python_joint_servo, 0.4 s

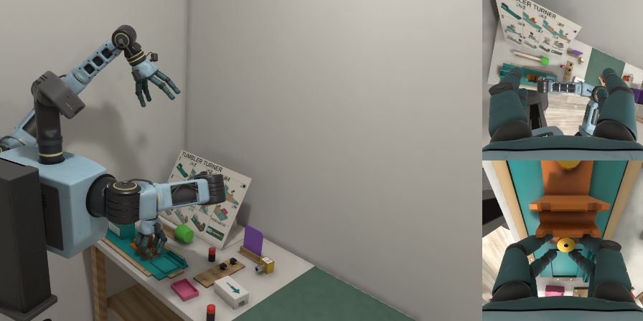R joints 87 30 -113 111 79 -73 101, 377 -92 814, -2 -7 -100, 95 -30 0, 21, tips 19 -19 130, 19 18 130, -19 17 130, -19 -17 130. L joints 127 0 -61 55 -82 104 -24, 455 -68 1367, 35 -36 -87, -7 -93 36, 112, tips 19 66 131, 19 -66 131, -19 -66 131, -19 66 131. Torso joints 686. Base. Camera -724 -929 1697, 85 39 -35, 44 -90 7
right.servo_j([1.518, 0.531, -1.964, 1.938, 1.380, -1.270, 1.758])
right.gripper.move(0.021)
right.move_thumb(0.019, -0.019, 0.130)
right.move_index(0.019, 0.018, 0.130)
right.move_middle(-0.019, 0.017, 0.130)
right.move_ring(-0.019, -0.017, 0.130)
left.servo_j([2.218, 0.007, -1.072, 0.956, -1.439, 1.812, -0.424])
left.gripper.move(0.112)
left.move_thumb(0.019, 0.066, 0.131)
left.move_index(0.019, -0.066, 0.131)
left.move_middle(-0.019, -0.066, 0.131)
left.move_ring(-0.019, 0.066, 0.131)
torso.move(0.686)
base.move(0.000, 0.000, 0.000)

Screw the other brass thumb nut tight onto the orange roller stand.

right.servo_j([1.525, 0.636, -1.992, 2.062, 1.326, -1.263, 1.788])
right.gripper.move(0.022)
right.move_thumb(0.019, -0.019, 0.131)
right.move_index(0.019, 0.019, 0.131)
right.move_middle(-0.019, 0.019, 0.131)
right.move_ring(-0.019, -0.019, 0.131)
left.servo_j([2.223, 0.002, -1.071, 0.956, -1.439, 1.813, -0.419])
base.move(0.000, 0.000, 0.001)
